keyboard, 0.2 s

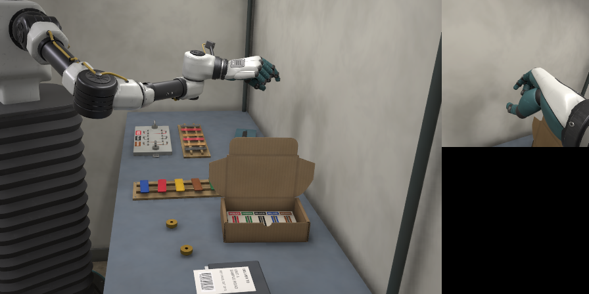R 151 306 1287, 72 63 30, 70 -62 -37, 23, tips 15 21 124, 15 74 126, 6 44 74, -10 40 66, -21 39 60. Base. Camera 652, 1 37 93, 100 -3 0

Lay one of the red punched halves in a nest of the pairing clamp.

> d1 f1 s4 x1 B 15 59 5.0
